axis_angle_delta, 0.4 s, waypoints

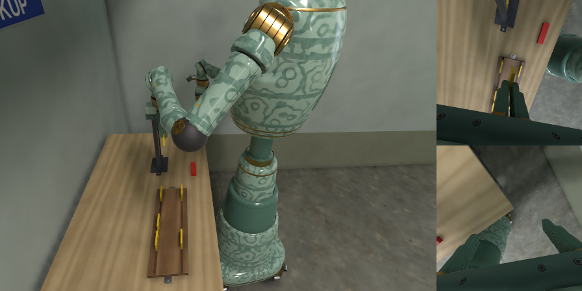R 374 -293 946, 0 0 -100, 0 -100 0, 110. L 353 200 1056, 0 0 -100, -92 -39 -1, 5. Base. Camera -42 914 1574, 20 -79 -58, -96 -28 5

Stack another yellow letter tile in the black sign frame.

right position: 0.0 0.0 0.0; rotation: 0.97 -0.26 -0.04 0.1
left position: 9.3 -11.1 3.4; rotation: -1.00 0.05 -0.05 0.5; gripper: 0.0
base: 0.0 0.0 0.0
